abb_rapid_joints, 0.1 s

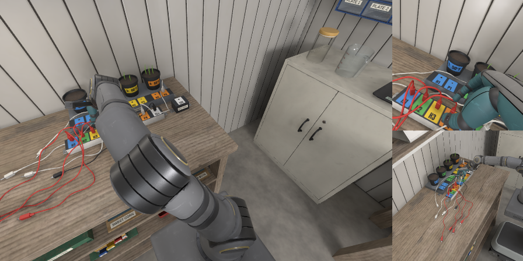R joints -66 28 -63 91 54 38 -5, 566 213 142, 5 41 -91, 100 -5 3, 14, tips 13 21 104, 12 58 105, 5 37 62. Torso joints 481. Base. Head -30 49. Camera 7 120 571, 57 -34 -75, -51 -86 0
MoveAbsJ [-66.3,27.6,-62.6,91.0,53.5,38.3,-5.4], vmax, fine, tool0;
g_MoveTo 13.9;
Set_thumb [12.8,20.8,104.4];
Set_index [12.5,57.7,105.3];
Set_middle [5.2,36.9,61.9];
Set_torso [480.9];
Set_base [0.0,0.0,0.0];
Set_head [-30.5,48.7];

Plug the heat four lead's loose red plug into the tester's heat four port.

MoveAbsJ [-73.3,27.3,-60.7,91.0,52.5,36.8,0.0], vmax, fine, tool0;
Set_thumb [12.9,20.9,104.4];
Set_index [12.2,57.4,104.8];
Set_middle [5.1,37.0,62.2];
Set_base [0.0,-0.1,0.0];
